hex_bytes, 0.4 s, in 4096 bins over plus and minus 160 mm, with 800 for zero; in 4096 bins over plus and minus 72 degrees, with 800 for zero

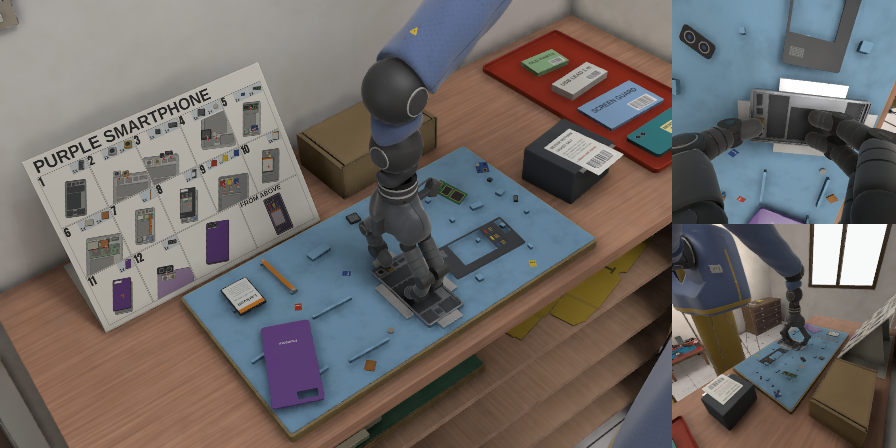R 29 1000 939, 0 100 -1, 62 -1 -79, 54, tips 0 -38 163, 15 39 167, -15 39 167. Camera 1034, -5 68 73, 100 8 0

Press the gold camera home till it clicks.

7FA8176DB800800800982800800800800800800800800800
